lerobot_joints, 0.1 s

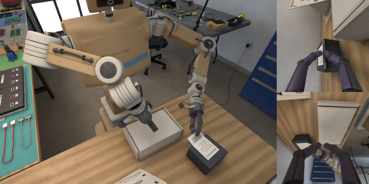R joints 121 7 -122 73 -43 42 -7, 483 -43 205, 1 40 -92, -100 2 0, 6, tips 0 -13 145, 0 10 144. L joints 69 45 -110 93 24 -9 88, 559 149 87, 74 -63 -24, -34 -4 -94, 1, tips 0 9 146, 0 -8 147. Torso joints 444. Base. Camera 774 -245 717, -64 33 -69, 48 88 -3
{"right_j1.pos": 121.3, "right_j2.pos": 7.2, "right_j3.pos": -122.2, "right_j4.pos": 72.8, "right_j5.pos": -42.6, "right_j6.pos": 42.4, "right_j7.pos": -7.1, "right_grip.pos": 5, "right_thumb_x.pos": 0.0, "right_thumb_y.pos": -12.6, "right_thumb_z.pos": 145.0, "right_index_x.pos": 0.0, "right_index_y.pos": 9.9, "right_index_z.pos": 144.5, "left_j1.pos": 68.6, "left_j2.pos": 45.3, "left_j3.pos": -109.6, "left_j4.pos": 93.3, "left_j5.pos": 24.1, "left_j6.pos": -8.7, "left_j7.pos": 87.6, "left_grip.pos": 0, "left_thumb_x.pos": 0.0, "left_thumb_y.pos": 8.8, "left_thumb_z.pos": 146.3, "left_index_x.pos": 0.0, "left_index_y.pos": -8.4, "left_index_z.pos": 146.9, "t1.pos": 444.4, "forward.pos": 0.0, "left.pos": 0.0, "turn_left.pos": 0.0}

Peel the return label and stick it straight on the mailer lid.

{"right_j1.pos": 121.3, "right_j2.pos": 7.2, "right_j3.pos": -122.2, "right_j4.pos": 72.7, "right_j5.pos": -42.6, "right_j6.pos": 42.4, "right_j7.pos": -7.1, "right_grip.pos": 12, "right_thumb_x.pos": 0.0, "right_thumb_y.pos": -16.1, "right_thumb_z.pos": 146.2, "right_index_x.pos": 0.0, "right_index_y.pos": 15.7, "right_index_z.pos": 146.4, "left_j1.pos": 68.9, "left_j2.pos": 45.6, "left_j3.pos": -109.6, "left_j4.pos": 93.8, "left_j5.pos": 23.8, "left_j6.pos": -8.8, "left_j7.pos": 87.6, "left_grip.pos": 0, "left_thumb_x.pos": 0.0, "left_thumb_y.pos": 0.8, "left_thumb_z.pos": 143.3, "left_index_x.pos": 0.0, "left_index_y.pos": 3.6, "left_index_z.pos": 141.9, "t1.pos": 444.4, "forward.pos": 0.0, "left.pos": 0.0, "turn_left.pos": 0.0}
